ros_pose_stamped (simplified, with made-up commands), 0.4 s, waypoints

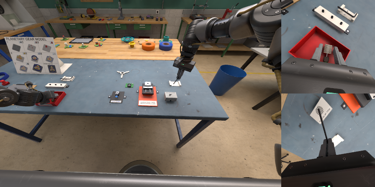R 644 -243 131, 0 0 -100, 58 82 0, 3. L 544 630 25, 65 30 -70, 42 -91 0, 36. Base. Head 1 48. Camera 129 2 522, 68 2 -74, 3 -100 0
right_pose: {position: {x: 0.6442, y: -0.2426, z: 0.1313}, orientation: {x: 0.304, y: 0.953, z: 0.002, w: 0.001}}
right_gripper: {position: 0.0034}
left_pose: {position: {x: 0.5437, y: 0.6297, z: 0.0252}, orientation: {x: -0.901, y: -0.196, z: -0.378, w: 0.083}}
left_gripper: {position: 0.0357}
base: {forward: 0.0000, left: 0.0000, turn_left: 0.000}
head: {pan: 0.026, tilt: 0.829}

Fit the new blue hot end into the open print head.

right_pose: {position: {x: 0.6444, y: -0.2427, z: 0.1312}, orientation: {x: 0.304, y: 0.953, z: 0.002, w: 0.001}}
right_gripper: {position: 0.0000}
left_pose: {position: {x: 0.5436, y: 0.6288, z: 0.0525}, orientation: {x: -0.901, y: -0.196, z: -0.378, w: 0.083}}
